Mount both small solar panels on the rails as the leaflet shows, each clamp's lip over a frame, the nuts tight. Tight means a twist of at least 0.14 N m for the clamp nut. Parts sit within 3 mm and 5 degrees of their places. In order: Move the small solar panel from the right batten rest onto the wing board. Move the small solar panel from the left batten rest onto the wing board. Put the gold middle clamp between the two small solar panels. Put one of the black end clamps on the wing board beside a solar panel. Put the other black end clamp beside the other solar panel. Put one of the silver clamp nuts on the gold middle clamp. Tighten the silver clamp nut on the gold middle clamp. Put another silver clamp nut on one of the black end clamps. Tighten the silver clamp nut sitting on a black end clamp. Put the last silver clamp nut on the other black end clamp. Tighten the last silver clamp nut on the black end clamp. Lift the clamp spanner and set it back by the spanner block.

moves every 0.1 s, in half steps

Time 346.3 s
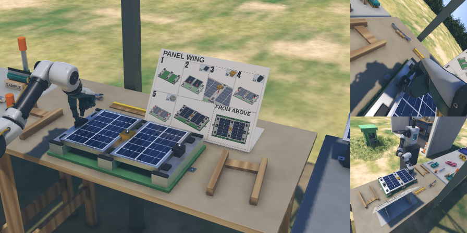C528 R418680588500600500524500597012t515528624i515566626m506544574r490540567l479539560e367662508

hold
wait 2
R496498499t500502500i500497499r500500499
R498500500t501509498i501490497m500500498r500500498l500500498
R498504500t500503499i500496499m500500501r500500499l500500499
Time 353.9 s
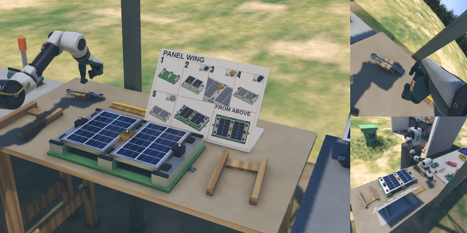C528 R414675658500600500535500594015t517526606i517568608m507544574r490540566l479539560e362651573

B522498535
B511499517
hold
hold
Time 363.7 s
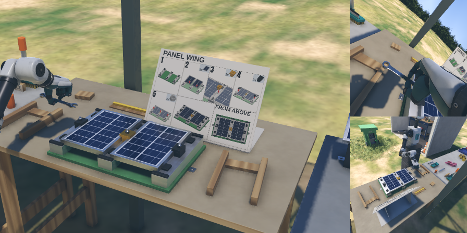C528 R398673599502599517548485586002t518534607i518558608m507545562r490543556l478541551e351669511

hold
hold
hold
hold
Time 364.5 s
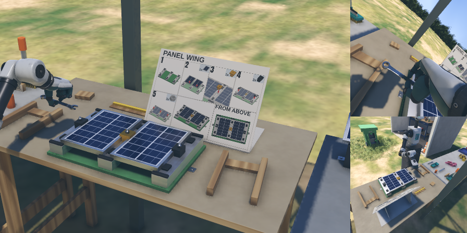C528 R399673599502599516548485586002t518534607i518558608m507545562r490543556l478541551e351670511

hold
hold
R493514503
R491534507
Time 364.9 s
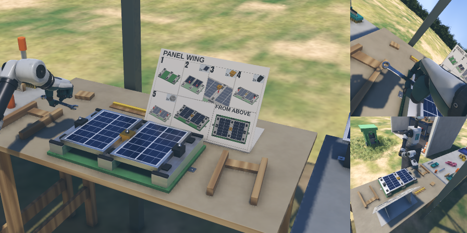C528 R399674599502599516548485586002t518534607i518558608m507545562r490543556l478541551e351670511

R493546507
R495538503
R498522500
R498508500500500500500
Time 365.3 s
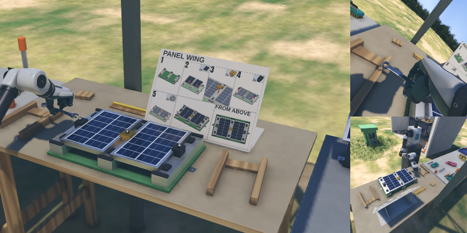C528 R398683600501599516548486586002t518534607i518558608m507545562r490543556l478541551e347673510

R498496500
hold
hold
R498498500
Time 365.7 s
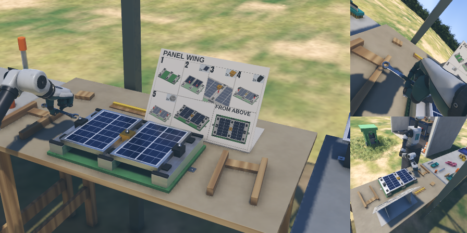C528 R398683600501599516548486586002t518534607i518558608m507545562r490543556l478541551e347673510

R500502500496502499500
R502506500
R502506502494502501500
R502504498
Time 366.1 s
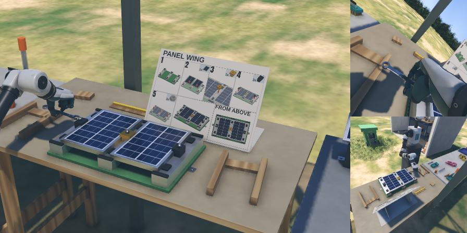C528 R399684600501599514549487586002t518534607i518558608m507545562r490543556l478541551e346673512

R504500499t499508496i502489493
R507498495
R507496495
R509496495
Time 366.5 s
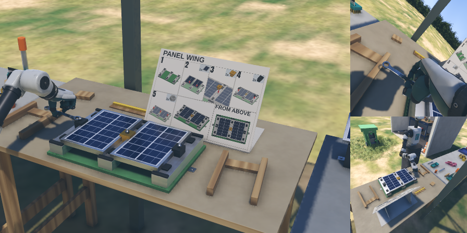C528 R400685600501599512550489586002t518534607i518557608m507545562r490543556l478541551e347672512

R509496497
R509496497
R507496495
hold
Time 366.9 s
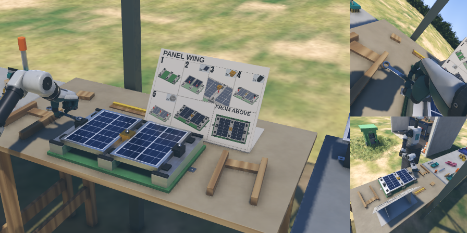C528 R403685599501599512550489586002t518534607i518557608m507545562r490543556l478541551e349671511

hold
hold
R501496504500510502500
R505496509499518504500
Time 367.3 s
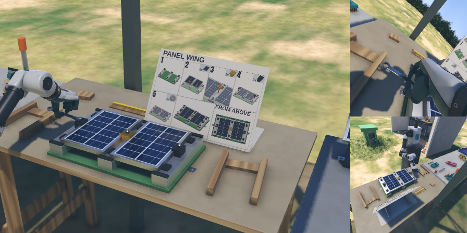C528 R403685599500599512553489584002t518534607i518557608m507545562r490543556l478541551e348671512

R508496513500524502500
R508496511500524500500
R508496511500526500500
R508494511500524500500
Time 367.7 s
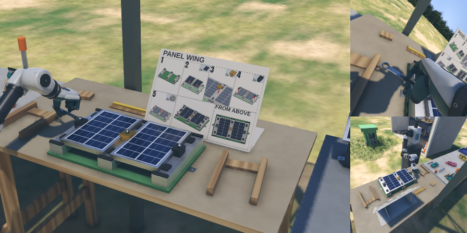C528 R405685601501599512565490576003t517533607i518557608m507545562r490543556l478541551e345672518

R507496507500516500500
hold
hold
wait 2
R494496497500492498500
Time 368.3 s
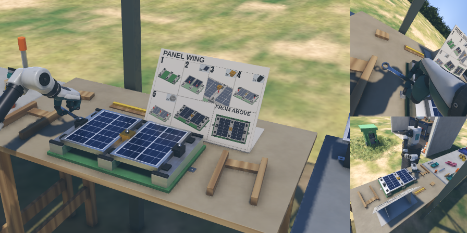C528 R406685602502599512570490571003t517533607i518557608m507545562r490543556l478541551e344672521

R491494494500484498500
R484492497500484500500
R480486501500490500500
R479472505
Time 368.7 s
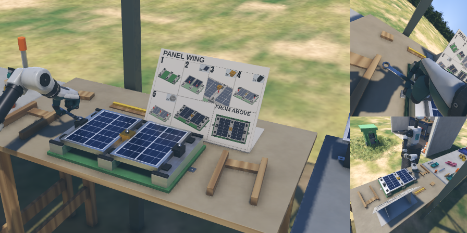C528 R404685602501599512564490577003t517533607i518557608m507545562r490543556l478541551e345672519

R488454502500498500500
R512438490500496500500
R537438473500494500500
R564456455500490502500
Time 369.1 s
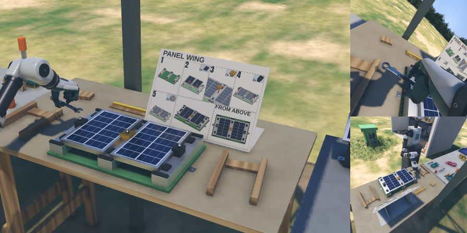C528 R406675600501599512561490578003t517533607i518557608m507545562r490543556l478541551e350669518

R582480444500486502500
R591494436500484502500
R591498436502484500500
R591496436502484500500
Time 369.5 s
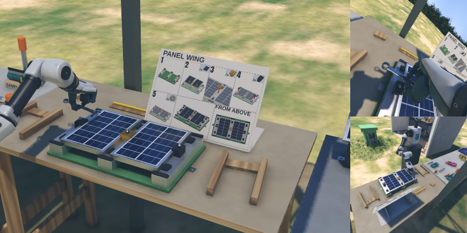C528 R423673589498599511553491584003t517533607i518557608m507545562r490543556l478541551e364658505

R591498439502486500500
R577508447500488500500
R562526457500490500500
R535540473
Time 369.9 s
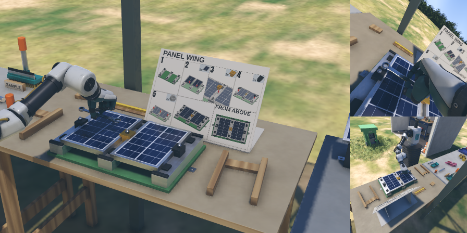C528 R439676578497599512545491589003t517533607i518557608m507545562r490543556l478541551e370649501

R512546488
R496532497
hold
hold
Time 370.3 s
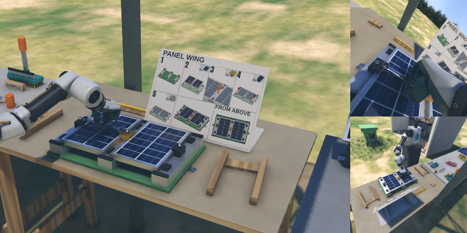C528 R441683577497599512545491589003t517533607i518557608m507545562r490543556l478541551e369650501

hold
hold
R498498500
R500502500498498500500
R502506500496496499500
